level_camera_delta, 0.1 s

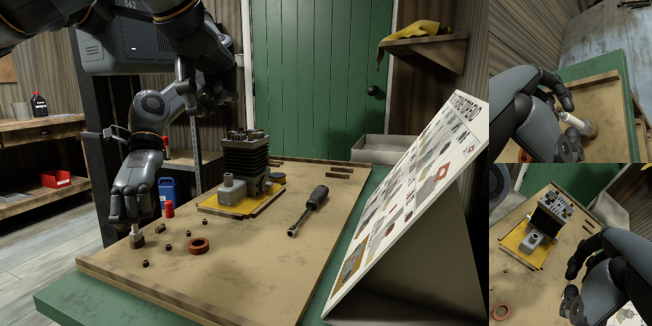R -62 52 471, 0 100 0, 49 0 87, 0, tips 17 35 107, 25 57 109, 6 44 75, -13 40 67. L -212 244 500, 0 100 0, 1 0 100, 9, tips 18 -28 108, 26 -64 109, 6 -44 75, -13 -40 67. Base. Camera 301, -1 26 96, 100 5 0

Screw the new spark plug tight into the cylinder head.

R500500500t500501499i500500500m500500500r500499499 L501500500500498500499t500500500i501500500m500500499r500500500 B500500500
